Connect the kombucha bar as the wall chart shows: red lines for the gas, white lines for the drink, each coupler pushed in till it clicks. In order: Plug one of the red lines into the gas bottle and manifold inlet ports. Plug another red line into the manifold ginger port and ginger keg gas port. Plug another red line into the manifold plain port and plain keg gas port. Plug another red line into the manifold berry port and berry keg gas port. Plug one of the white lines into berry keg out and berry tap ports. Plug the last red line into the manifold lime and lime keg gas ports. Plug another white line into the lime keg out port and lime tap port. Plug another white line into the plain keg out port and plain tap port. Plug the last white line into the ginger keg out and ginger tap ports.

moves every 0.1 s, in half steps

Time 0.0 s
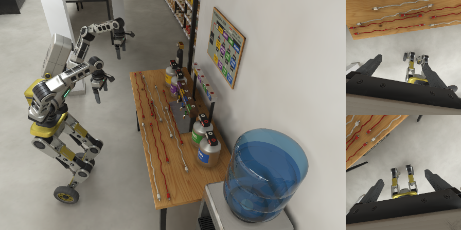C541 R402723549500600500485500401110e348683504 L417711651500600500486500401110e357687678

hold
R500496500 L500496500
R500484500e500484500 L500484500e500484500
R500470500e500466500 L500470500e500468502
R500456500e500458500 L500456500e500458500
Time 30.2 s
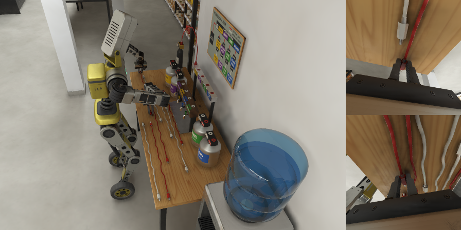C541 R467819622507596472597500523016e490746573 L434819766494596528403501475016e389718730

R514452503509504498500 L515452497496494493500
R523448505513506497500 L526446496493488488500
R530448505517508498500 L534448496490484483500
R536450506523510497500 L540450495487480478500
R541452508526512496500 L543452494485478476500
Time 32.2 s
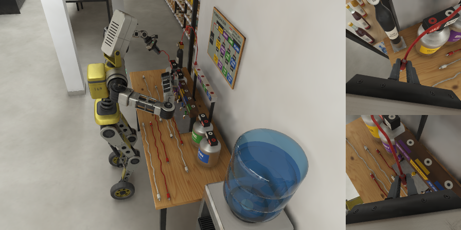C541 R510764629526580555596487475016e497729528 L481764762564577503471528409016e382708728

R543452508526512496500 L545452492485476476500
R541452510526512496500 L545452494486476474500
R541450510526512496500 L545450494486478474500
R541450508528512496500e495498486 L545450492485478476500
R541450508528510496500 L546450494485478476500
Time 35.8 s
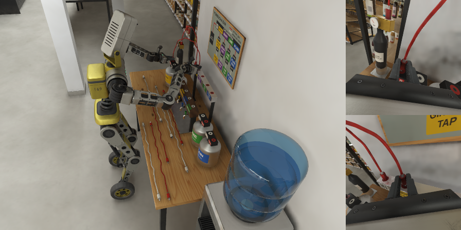C541 R556737663568527568571500429016e497738559 L510761735584527546548500412016e398726731

hold
L500508498498500501500
R501510502 L500510498
R501516504498500501500 L500518498497500503500
R503526505497500503500 L500526498497500505500
R503532505495500505500 L500534498496500507500
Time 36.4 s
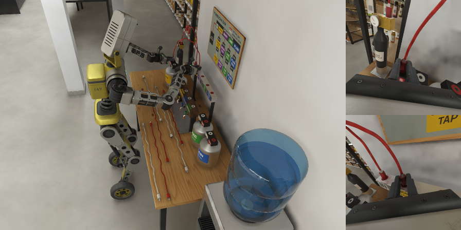C541 R556738663568528568571499429016e497738559 L510763735584528547549500413016e398727731

R503544505494500507500 L502544500494502509500
R503546505494500509500 L502546500
R503538505
R503530505494500507500 L500530498
R503518505497500505500e503494497 L500520498497500505500
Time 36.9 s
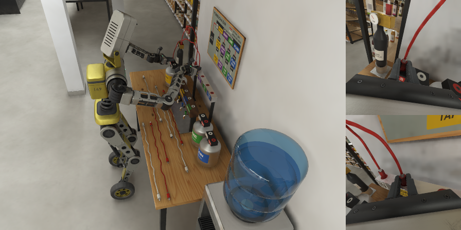C541 R556739663568528568571499429016e496739560 L510764735584528546548500413016e398727731

R501508502497500503500 L500508498497500503500
R501498502500500502500 L500498498498500501500
R501496502
hold
hold
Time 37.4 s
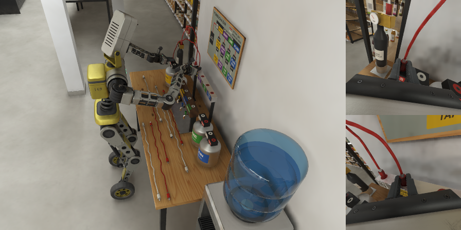C541 R556739663568529567571500429016e497738559 L510764735584529547549500413016e398727731

L499496498
R500500500500500500500
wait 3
R500500500500500500513 L499496498500502500513
hold
L498498500500500500500
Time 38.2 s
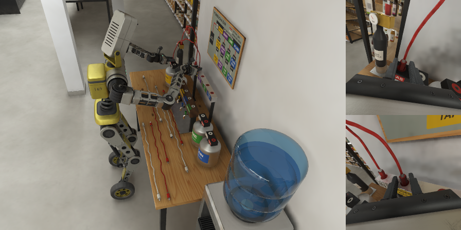C541 R556739663568529567570500429029e497738559 L510764735584529546548500412029e398726731

hold
R500500500 L500502500
R495496495 L493500496
R486492489 L484496490
R475492474 L472494481501500502500
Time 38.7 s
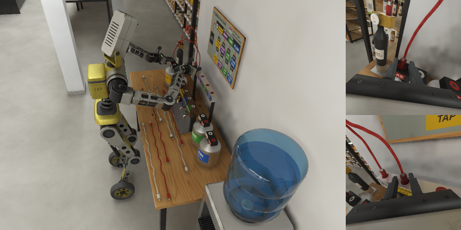C541 R554738661568529567571500429029e497738557 L507763733584529546548500412029e397725731

R467494455498500501500 L462494471501502504500
R462500436492498506500 L463496456503508507500
R459508419485494511500 L472500446506512512500
R465516405480492516500 L488508438508516518500
R470522399477492519500e495466406 L499514434511518523500
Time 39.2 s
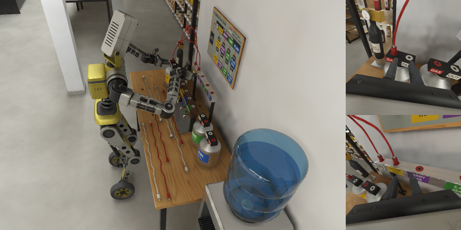C541 R545739643563541566573498432029e497737539 L500763721584536540540507409029e393721731

R473528395474492523500 L506514432513520524500
R474528391472492522500 L508516430511522523500
R472526391472490522500 L508516430511522525500
R472528391474490523500 L506516430511522525500
R472526391474492523500 L506516430511522525500
